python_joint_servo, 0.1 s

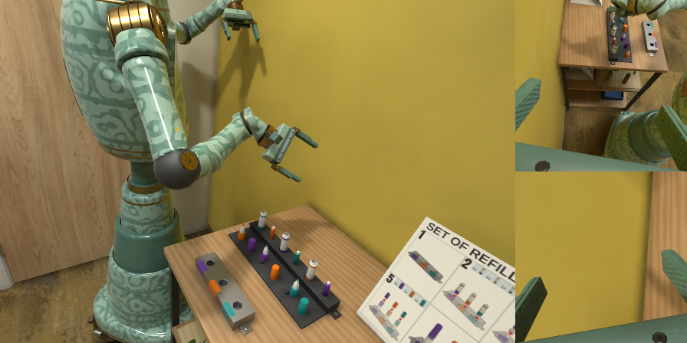R joints 17 41 -43 122 8 -91 -30, 484 -266 277, 86 -25 -44, -51 -50 -70, 110. L joints 54 71 -20 119 -87 98 -61, 362 243 564, 16 -75 -64, -98 -18 -3, 110. Torso joints 496. Base. Camera 121 -985 636, 26 85 -46, 97 -23 12
right.servo_j([0.290, 0.720, -0.755, 2.125, 0.135, -1.581, -0.528])
right.gripper.move(0.110)
left.servo_j([0.940, 1.248, -0.349, 2.071, -1.516, 1.713, -1.072])
left.gripper.move(0.110)
torso.move(0.496)
base.move(0.000, 0.000, 0.000)

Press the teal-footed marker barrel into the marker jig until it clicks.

right.servo_j([0.321, 0.698, -0.862, 2.124, 0.330, -1.832, -0.535])
left.servo_j([0.941, 1.247, -0.349, 2.070, -1.516, 1.714, -1.073])
